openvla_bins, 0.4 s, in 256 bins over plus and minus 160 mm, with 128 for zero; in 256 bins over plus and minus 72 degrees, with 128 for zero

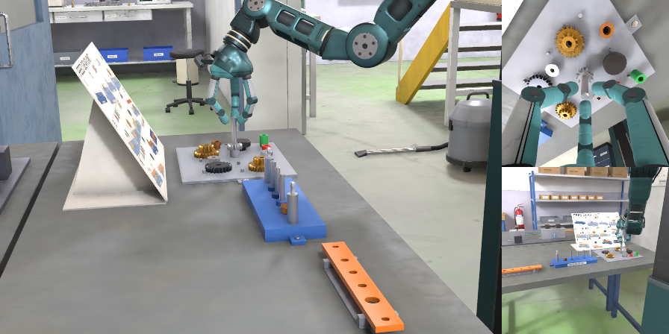R -39 -113 1570, 3 96 28, 91 -14 40, 23, tips 0 -20 152, 16 10 152, -17 10 152. Camera 429, -2 -96 -28

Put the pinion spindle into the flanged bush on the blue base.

129 139 132 128 128 128 33 128 128 128 128 129 129 129 128 128
